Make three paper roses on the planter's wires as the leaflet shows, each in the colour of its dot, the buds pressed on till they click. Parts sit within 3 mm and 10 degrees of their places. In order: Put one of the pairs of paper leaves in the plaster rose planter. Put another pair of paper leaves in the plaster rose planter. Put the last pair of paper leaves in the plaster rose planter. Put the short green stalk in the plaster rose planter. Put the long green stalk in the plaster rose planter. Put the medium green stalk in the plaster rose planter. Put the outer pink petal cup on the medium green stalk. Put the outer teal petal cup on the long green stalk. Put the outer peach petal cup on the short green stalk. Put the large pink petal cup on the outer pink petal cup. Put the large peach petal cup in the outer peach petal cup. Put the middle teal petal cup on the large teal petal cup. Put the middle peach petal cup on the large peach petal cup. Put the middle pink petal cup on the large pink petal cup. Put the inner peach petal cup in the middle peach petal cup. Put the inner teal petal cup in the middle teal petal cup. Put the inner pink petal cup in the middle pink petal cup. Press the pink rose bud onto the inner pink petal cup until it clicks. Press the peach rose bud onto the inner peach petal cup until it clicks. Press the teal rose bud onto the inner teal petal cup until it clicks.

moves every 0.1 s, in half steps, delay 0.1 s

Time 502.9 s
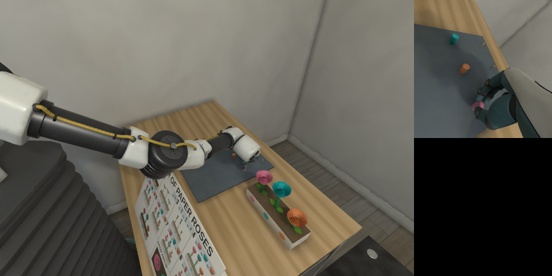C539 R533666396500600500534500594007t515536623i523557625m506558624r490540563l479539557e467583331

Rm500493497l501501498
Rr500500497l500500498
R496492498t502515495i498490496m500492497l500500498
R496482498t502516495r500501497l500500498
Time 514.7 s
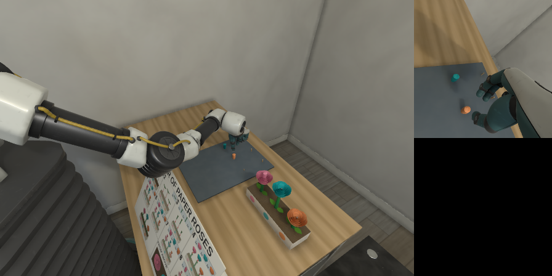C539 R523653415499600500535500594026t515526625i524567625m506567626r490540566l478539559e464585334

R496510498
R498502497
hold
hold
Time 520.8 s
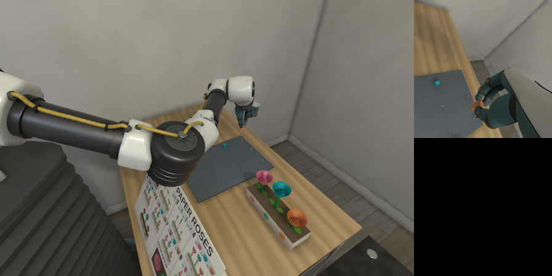C539 R530616402500600500541500591006t515537623i524559625m506557624r490543556l478542551e479564312

B494501441
B495501450
B496501464
B498500482
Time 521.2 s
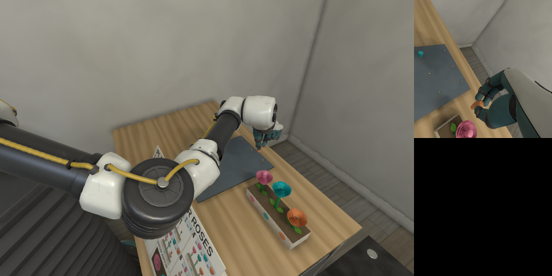C539 R540615370500600501555499583006t515537623i524559625m506557624r490543556l478542551e476564289

B500499488
B502497477
B503495458
B504492445
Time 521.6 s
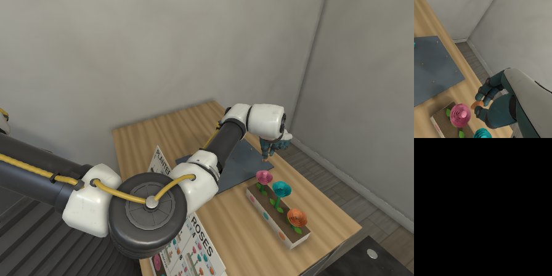C539 R544615359500600500560500580006t515537623i524559625m506557624r490543556l478542551e474564282

B504491440
B503492444
R496496500 B502494454
B502497471
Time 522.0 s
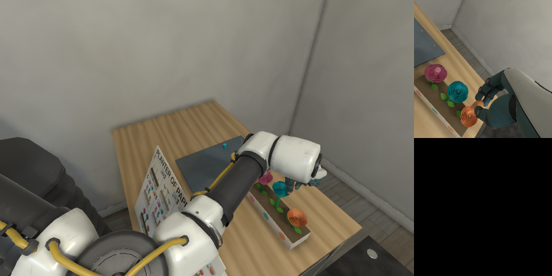C539 R553616326500600500573500568006t515537623i524559625m506557624r490543556l478542551e470564263

hold
hold
hold
hold
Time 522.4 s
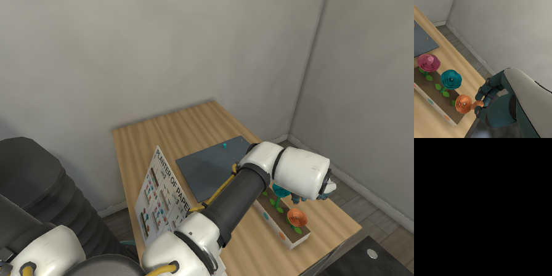C539 R553615320500600500575500566006t515537623i524559625m506557624r490543556l478542551e469564257

hold
hold
hold
hold
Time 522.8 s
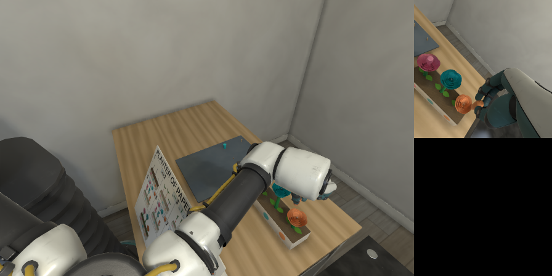C539 R553616320500600500575500566006t515537623i524559625m506557624r490543556l478542551e469565258

R508498505500498500500
R518504510500496500500
R531522519500492500500
R538536523499490498500
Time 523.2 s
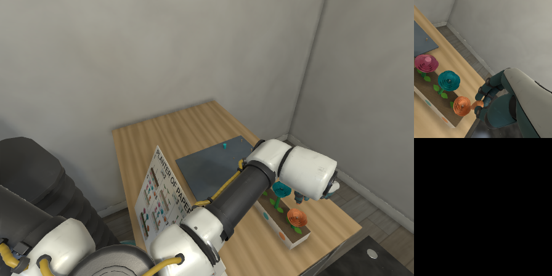C539 R556617321500600500574500567006t515537623i524559625m506557624r490543556l478542551e469568262

R527540521498492501500t501514495i498490497m500493497
R512534511t502516494i498489496m500492496
R501522502t501514495i498490497m500493497
R496512498501500497500t501513496i498491497m500494497
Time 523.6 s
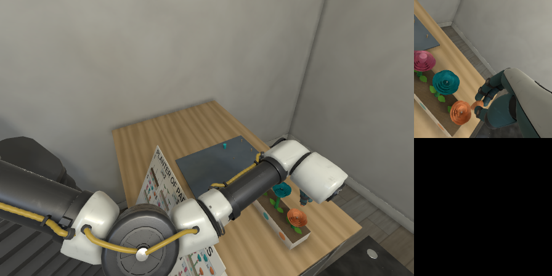C539 R562625325499600500571501571006t515537623i524558625m506557624r490543556l478542551e470574278

hold
hold
hold
hold
R496506500501500497500
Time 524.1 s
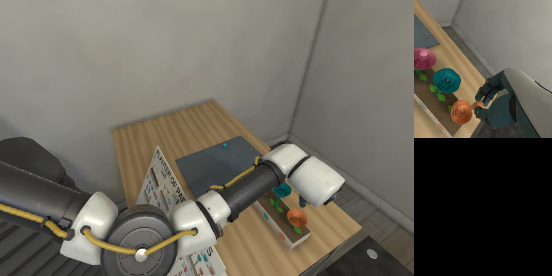C539 R562626324500600500571500571006t515536624i524558625m506557624r490543556l478542551e470575279

R494516499504500495500
R493534497506500494500
R495546496505500492500
R494550499
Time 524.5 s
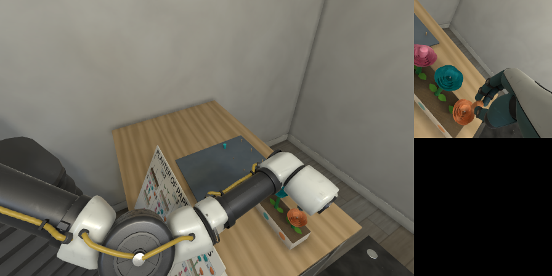C539 R561632324503600503571496571006t515536624i524558625m506557624r490543556l478542551e469577277

R496540500
R497522499502500499500
R496510500
R496504500
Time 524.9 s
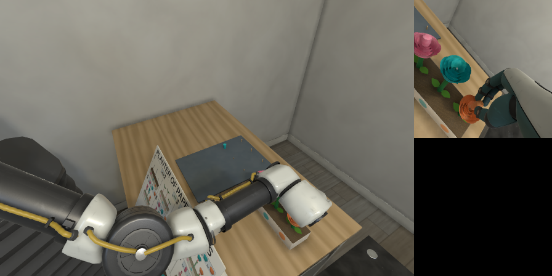C539 R562640324505600504571494571006t515536624i524558625m506557624r490543556l478542551e467579280

R496502500
R497500499
R496502500
R496500500
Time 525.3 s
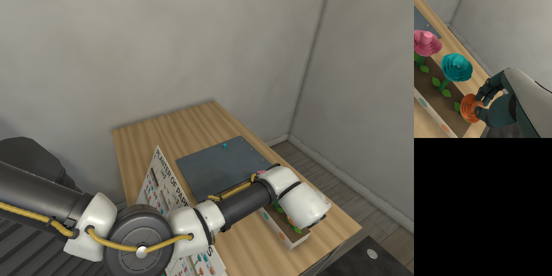C539 R561641324505600504570494571006t515536624i524558625m506557624r490543556l478542551e467580281

hold
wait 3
R494494499
hold
hold
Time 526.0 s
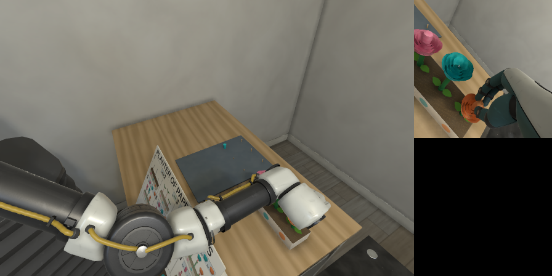C539 R561642324505600504570494571006t515536624i524558625m506557624r490543556l478542551e467580281

hold
R496498500
R496502500
R496506500
R496506500
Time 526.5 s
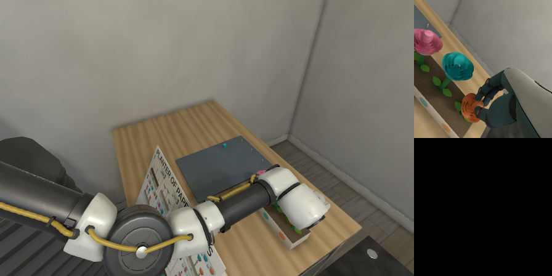C539 R561642324505600504570494571006t515536624i524558625m506557624r490543556l478542551e467580281

R496506500t502515495i498491496
R496510500t502517494i498489496m500493497
Rt502520492i498489495m500492496
Rt502521492
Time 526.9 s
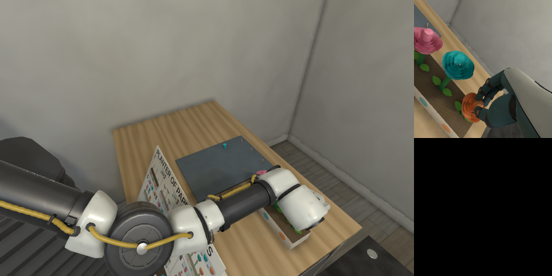C539 R562643324506600504570493571006t515536624i524558625m506556624r490543556l478542551e467580283

Ri497488495
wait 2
R494504502
R494498502
R494494502
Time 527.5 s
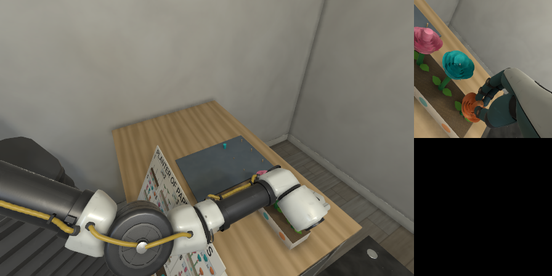C539 R562643324506600504571493571006t515536624i523558624m506557624r490543556l478542551e467580283

R494490502
Rt502517494i498489496m500493497
Rt501514495i499491497m500494498
Rt502517494i498489496m500493497
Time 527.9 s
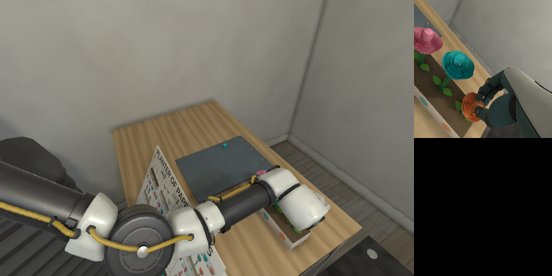C539 R561643324505600504571494571006t515537624i523558625m506557624r490543556l478542551e467580281

Rt502519492i498488495m500491496
Rt502515495i498491497m500493497
Rt500505498i499497499m500498499
Rt500499500i500501500m500501500
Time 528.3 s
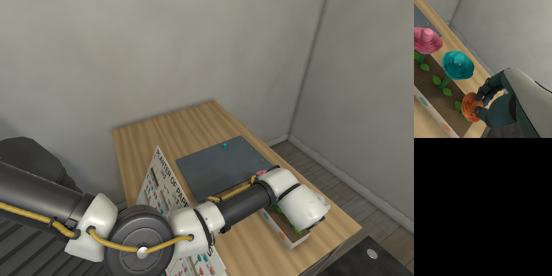C539 R561642324505600504571494571006t515536624i524558625m506557625r490543556l478542551e467580281

Rt500497500i500503500m500503500
R496492500t500495500i500505500m500505500
Rt500491500i500509500m500510500r500500503l501498503
Rt500493500i500505500r500499504l500499503
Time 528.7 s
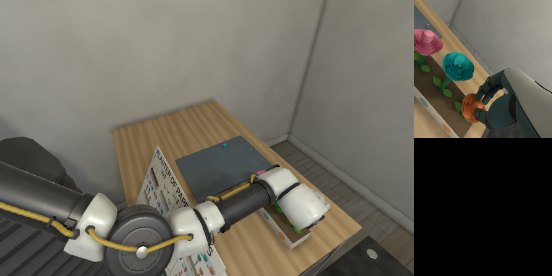C539 R561642324505600504570494571016t515532624i524563625m506561625r490543556l478542551e467580281

Rm500505500r500498507l500498505
R497494499m500501500l500499503
R497486499m500499500r500501503
R496472500i500501500r500500502l501500502
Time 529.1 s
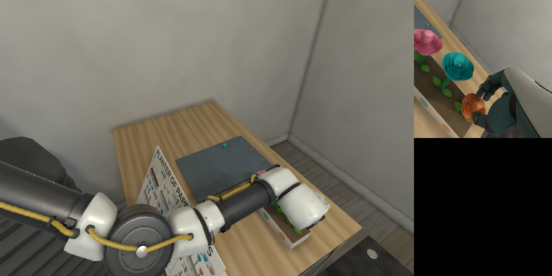C539 R561642324505600504571494571027t515526624i524567625m506568625r490540563l478540556e467580281

R495452503r500500502
R494434506
R495414515r500499501l500500502
R494402525500498500500
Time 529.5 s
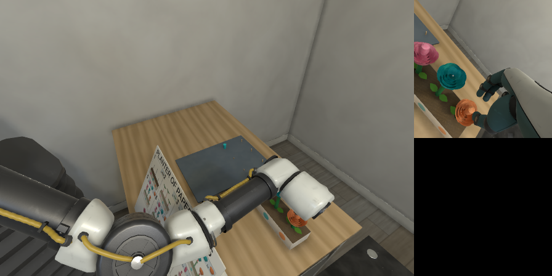C539 R561632325505600504571494571027t515526624i524568625m506567625r490541565l479540558e468578277

R494398535
R490402544
R486406549
R481412552
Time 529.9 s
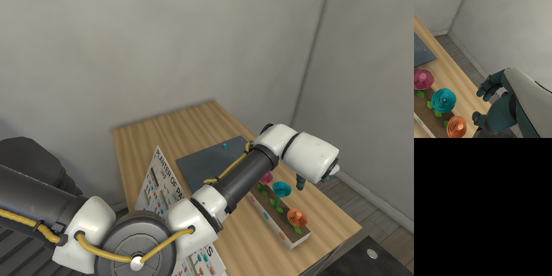C539 R560611333505600504570493571027t515526624i524568625m506567625r490540566l478539560e470573275

R478420547500504500500
R474434538500506500500
R477452527500506500500
R482466516500504500500
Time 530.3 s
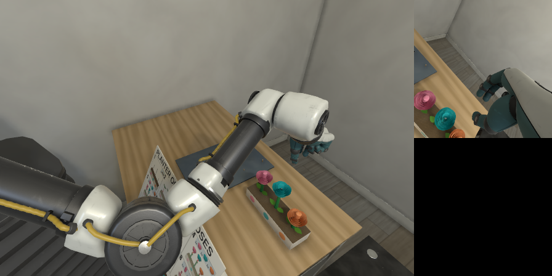C539 R556597342505600504572493569027t515526624i524568625m506567625r490540566l478539560e472572280

R486480509
R489486505500502500500
hold
hold
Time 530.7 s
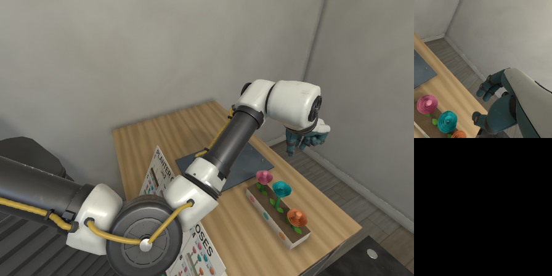C539 R554593343505600504573493568027t515526624i524568625m506567625r490540566l478539560e472572281

hold
hold
hold
R498498501
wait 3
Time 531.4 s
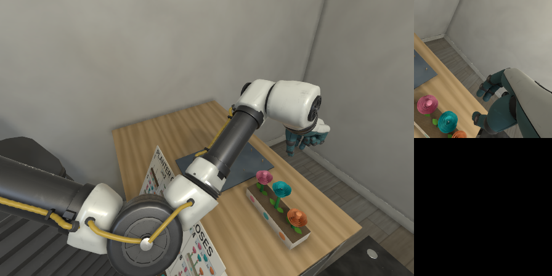C539 R554593344505600504573494568027t515526624i524568625m506567625r490540566l478539560e472573281

B501503499
B505511495
B511522490
B518534485
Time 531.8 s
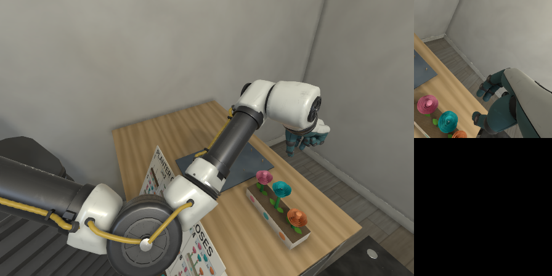C539 R554594343505600504574494567027t515526624i524568625m506567625r490540566l478539560e471573282

B522544482
B526551479
B528554477
B530557476
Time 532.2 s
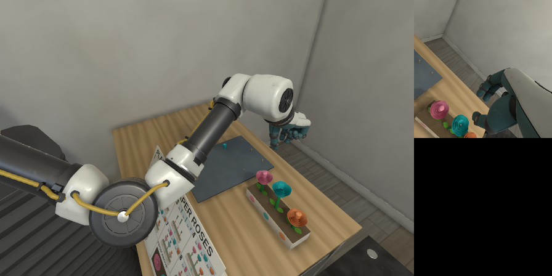C539 R544593352506600503577493563027t515526624i524568625m506567625r490540566l478539560e459573294

B528555476
B527551477
B523544480
B518536485
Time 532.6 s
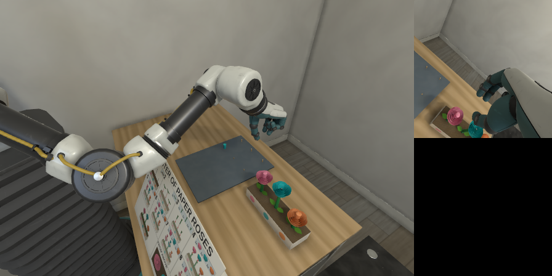C539 R535593362506600503581494558027t515526624i524568625m506567625r490540566l478539560e445573310

B512525490
B507514494
hold
hold
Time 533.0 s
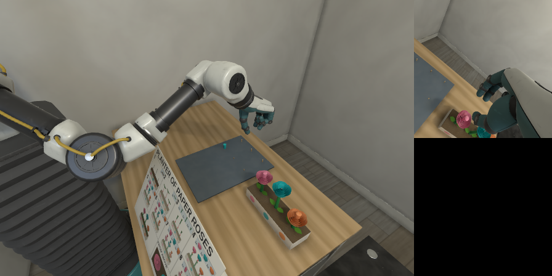C539 R530593368506600502583494555027t515526624i524568625m506567625r490540566l478539560e439572319

hold
hold
hold
hold
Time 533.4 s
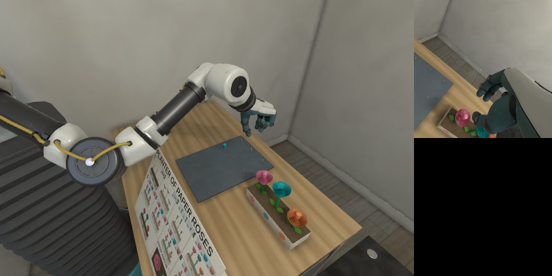C539 R531594366506600503583494555027t515526624i524568625m506567625r490540566l478539560e439573319

hold
hold
hold
hold
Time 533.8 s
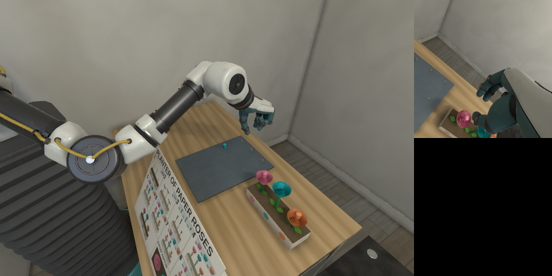C539 R530593368506600503583494555027t515526624i524568625m506567625r490540566l478539560e439573319

R496496500
R497504502e500508500
R497520502e500522500
R496538500e502538499
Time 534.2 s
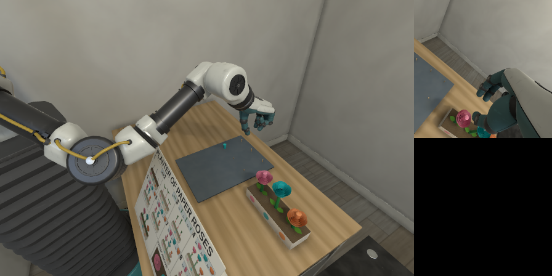C539 R530594367506600503583493555027t515526624i524568625m506567625r490540566l478539560e439573319

R497548499e501546497
R497552499e501548497
R498544501e502544499
R497538499e503540498
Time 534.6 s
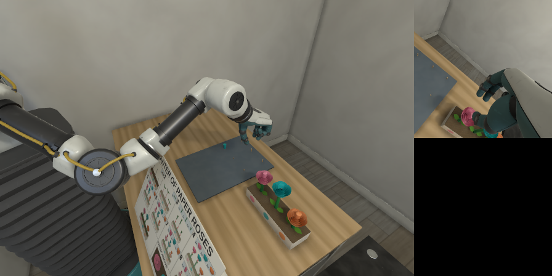C539 R530603367506600503583494555027t515526624i524568625m506567625r490540566l478539560e438582319

R496536500e502540496
R496536500e502540496
R497536499e505540497
R497532499e506538494
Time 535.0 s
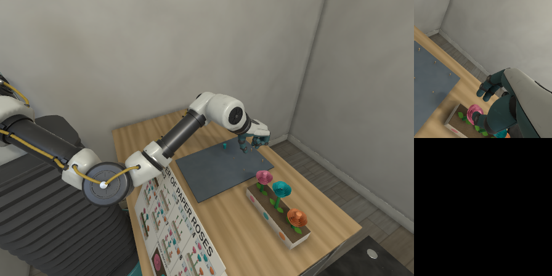C539 R530614367506600503583494555027t515526624i524568625m506567625r490540566l478539560e439591318

R497520499e506532494
hold
hold
hold
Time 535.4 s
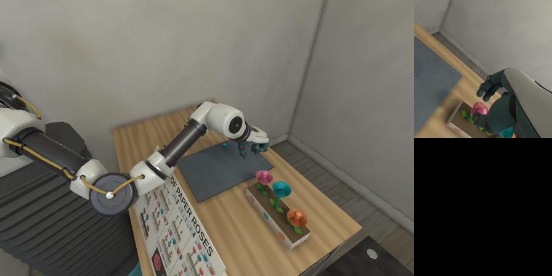C539 R530619367506600503583494555027t515526624i524568625m506567625r490540566l478539560e440598317

R496500500
hold
R498498501
R501488502501498502500
